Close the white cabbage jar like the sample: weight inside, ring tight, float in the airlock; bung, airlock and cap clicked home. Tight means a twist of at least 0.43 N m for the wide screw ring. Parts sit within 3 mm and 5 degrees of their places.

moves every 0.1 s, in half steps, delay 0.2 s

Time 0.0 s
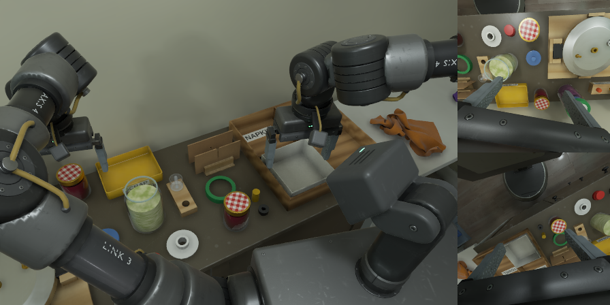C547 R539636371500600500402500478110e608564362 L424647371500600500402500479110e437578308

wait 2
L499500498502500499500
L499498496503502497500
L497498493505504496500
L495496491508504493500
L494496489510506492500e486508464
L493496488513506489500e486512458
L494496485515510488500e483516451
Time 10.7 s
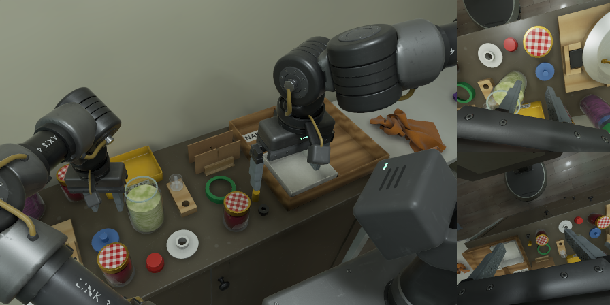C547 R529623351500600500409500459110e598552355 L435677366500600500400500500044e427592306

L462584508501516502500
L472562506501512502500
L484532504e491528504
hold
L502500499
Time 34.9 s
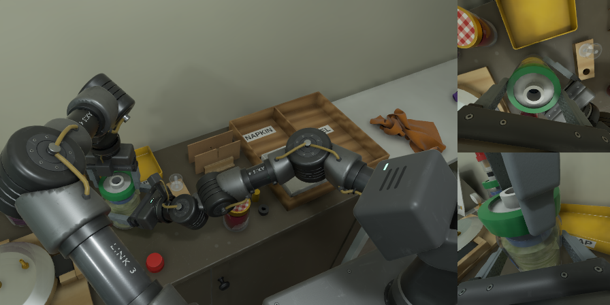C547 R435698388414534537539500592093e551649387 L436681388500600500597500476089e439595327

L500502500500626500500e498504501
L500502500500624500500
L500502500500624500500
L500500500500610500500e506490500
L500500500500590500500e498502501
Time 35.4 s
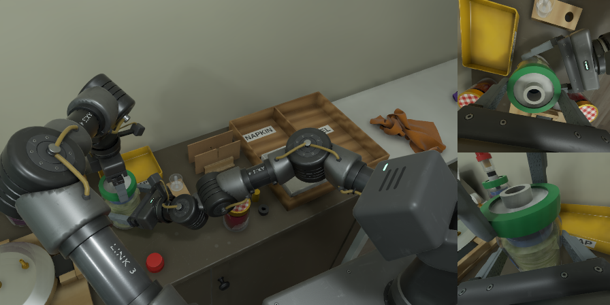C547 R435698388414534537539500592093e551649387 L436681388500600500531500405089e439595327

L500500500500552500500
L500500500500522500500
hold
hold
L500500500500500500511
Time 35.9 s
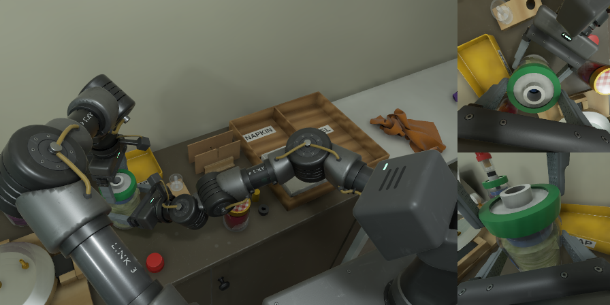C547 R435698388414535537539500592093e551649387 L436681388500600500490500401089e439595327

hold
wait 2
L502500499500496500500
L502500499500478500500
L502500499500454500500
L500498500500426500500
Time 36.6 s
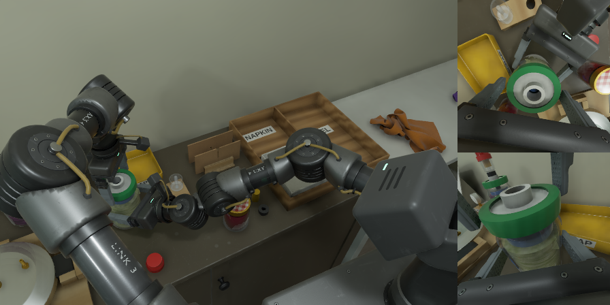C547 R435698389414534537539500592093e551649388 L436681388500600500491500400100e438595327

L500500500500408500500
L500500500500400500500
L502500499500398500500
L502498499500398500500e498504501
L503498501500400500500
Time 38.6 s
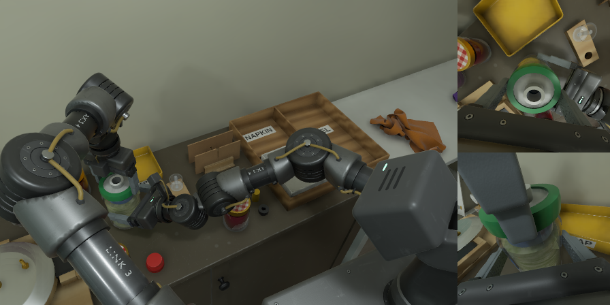C547 R435698389414534537539500592093e551649388 L436681388501600500590499457090e437598327

L500498500501606502500e506488498
L500498500501608502500
L500498500501606502500e499500498
L502496499501592502500
L502496499502574499500
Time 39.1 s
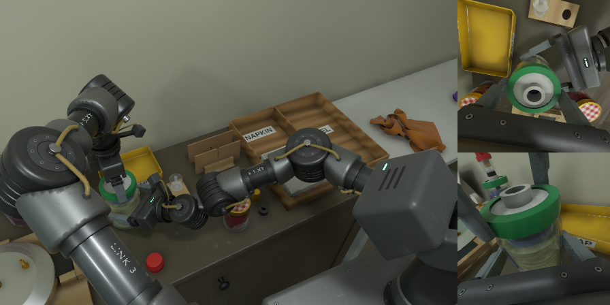C547 R435698389414534537539500592093e551649387 L436682388500600499527499404090e439595328

L502496499502544499500
L502496499500522500500
L502496499500512500500
hold
hold
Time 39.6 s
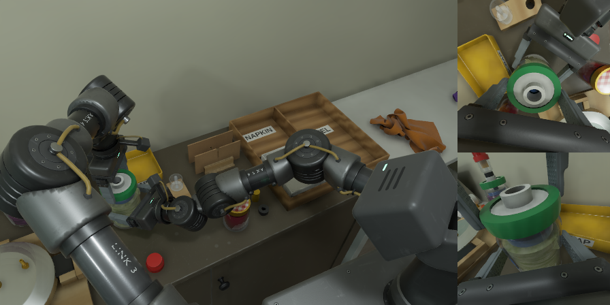C547 R435698389415534540542500591093e551649387 L436682389500600500488500401090e439595328

L501496497500508500511
hold
hold
hold
hold
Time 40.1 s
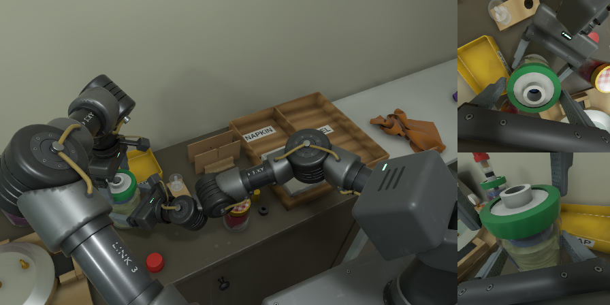C547 R435698389414534537540500592093e551649387 L436681388500600500485500401101e439595328

hold
R500500500500498500517
hold
hold
hold
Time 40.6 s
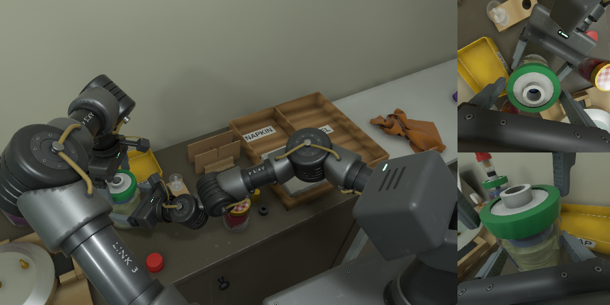C547 R435698389413534536539500592104e551649388 L436681388500600500484500401101e439595328

hold
hold
R502498499
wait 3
R520492490
R544482481
R577470471500502500500
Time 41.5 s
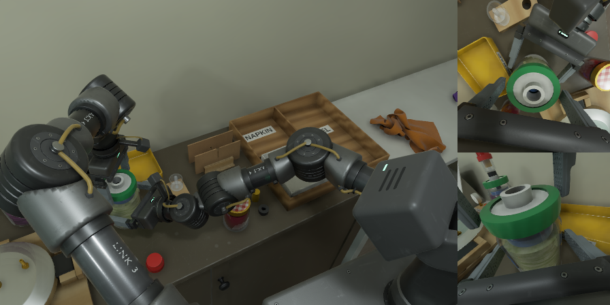C547 R436698388413534536539500592110e552648388 L436681388500600500484500401101e439595328

R599462469500504500500
R615456482500506500500
R617458503500506500500 L502494499
R613462532500506500500 L500476500
R606466554500506500500 L505452502
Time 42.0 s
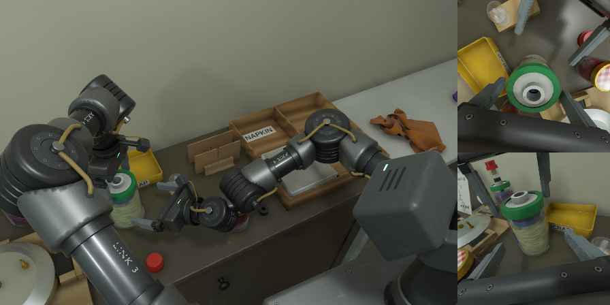C547 R458689384415534539542500591110e566643401 L436681388500600500484500401101e439595328

R604468570500508500500 L530434501
R602470577499508498500e601468547 L562430500500502500500
R602470581499508498500 L595440502500504500500
R602468581500506500500 L615454503500506500460
R602472581500506500500 L625474504500506500460
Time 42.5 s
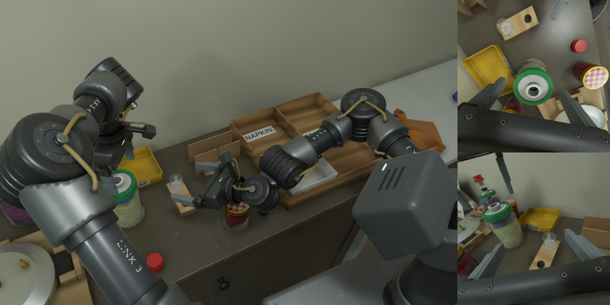C547 R482682399417535544547500589110e589636413 L445668389500600500483500401101e445586326

R600472582500506500500 L628486505500506500460
R599472580500508500500e617474515 L630502504499504498460
R598470578500508500500 L628514505499504498463
R598470576500506500500 L625524504499506498500
R598470578500506500500 L625530504500506500500
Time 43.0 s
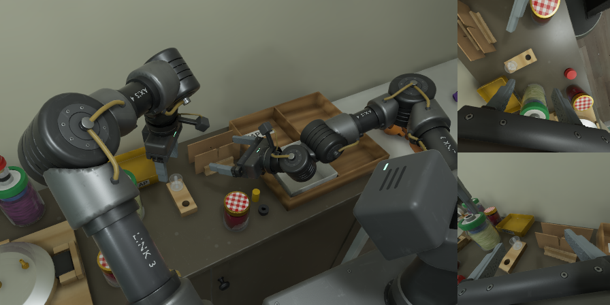C547 R506675418419535548551500586110e617631419 L475665390500600500479500402054e454583332

R599474580500506500500e617484486 L625532504500506500500
R599476580500508500500e612486479 L625532504
R599480580500506500500 L625532504499504498500
R601484579500506500500 L625534504501504497500
R602492581500506500500 L622542505502506499500
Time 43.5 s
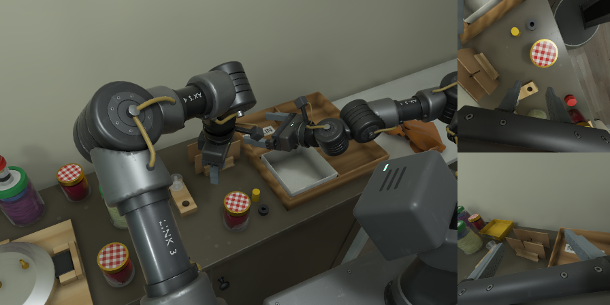C547 R529669437422535552556500583110e645628415 L505673391499600500475499403045e468587343

R602496581500508500500 L615552503500506500500
R602500581500508500500e584510462 L595574502500506500500
R598498576502506499500e570508465 L569592502499506498500
R580500564503506501500e558504467 L537592501
R559500548e540504476 L513576499
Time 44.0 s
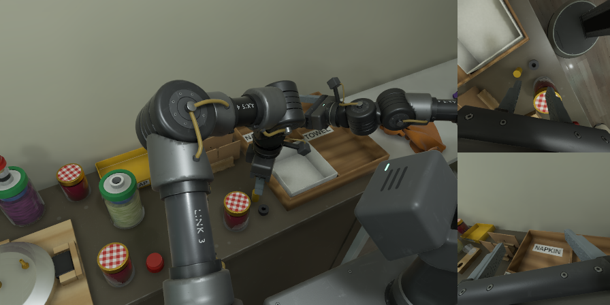C547 R553667456425534556560500580110e667631407 L529687392499600500471499404045e484596355

R531500527e519506488 L500544500502502499500
R512496510 L497516499
hold
hold
hold
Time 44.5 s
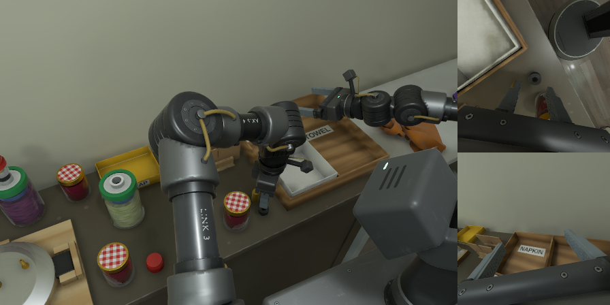C547 R561667462426534558561500579110e672632404 L531698392500600500469500405045e485603358

hold
L498514501
L497530499
L497554497
L497564497
L497558499
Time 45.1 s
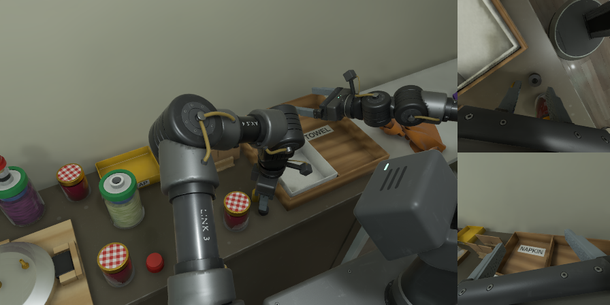C547 R561667462426534558561500579110e672632404 L531702392500600500469500405045e485606359

L500538500500500500474
L502518499
L499506498
hold
hold
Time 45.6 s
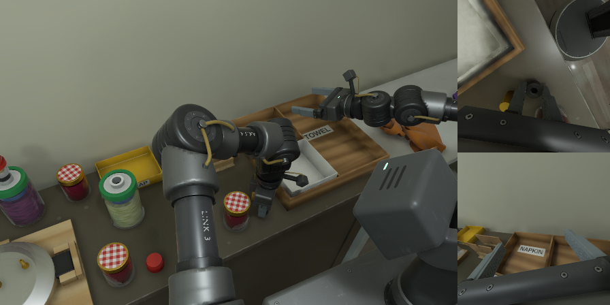C547 R561667462426534558561500579110e672632404 L531711392500600500469500405027e485612361

L500502500
L500502500500500500490
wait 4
L500478500500494500500
L500452500500488500500
L494418500500474500500
L487400499500464500500
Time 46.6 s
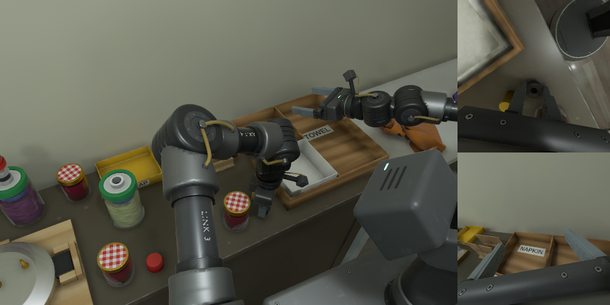C547 R560668463426534558561500579110e672632404 L531709392500600500471500404027e485610360

L471394498500458500500
L456398497500456500500e466436462
L437404498500456500500e456440457
L425410499500456500500e449446455
L415420496498456501500e449446451
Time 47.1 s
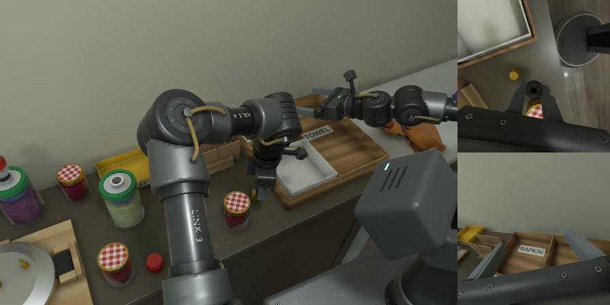C547 R561668462426534558561500579110e672632404 L525686392500600501501501400027e478595352

L411426496498456501500e456442446
L407436497500456500500
L401446497500456500500e453462449
L392466496500456500500e452472452
L387480496500456500500e451482456
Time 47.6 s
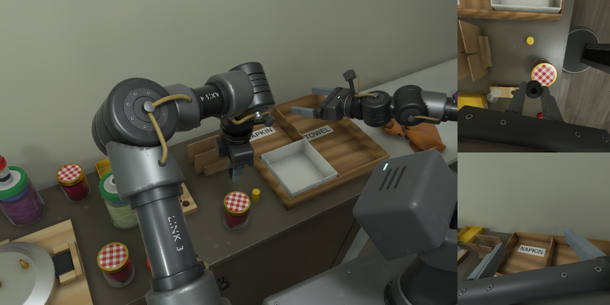C547 R561667462426534558561500579110e672632404 L504668391500600500536500407027e466584340

L383494495500456500500
L381500496500456500500
L379506497498456501500
L377506498501456502500
L379506497501458502500
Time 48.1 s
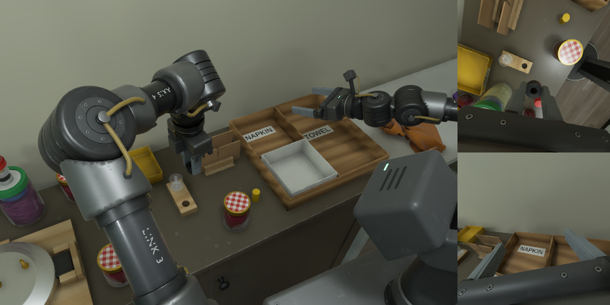C547 R561667462426534558561500579110e672632404 L477665390501600500567499426027e453584331

L381506496501456502500
L380506494498456501500
L383506495500458500500
L402504496501464502500
L425502499501472502500
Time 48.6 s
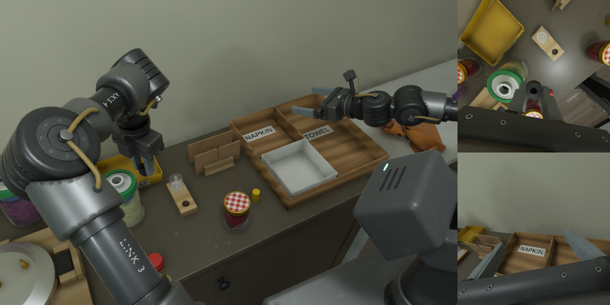C547 R560667462426534558561500579110e672632404 L449666389501600500589499455027e443589327

L459500499
hold
hold
hold
hold
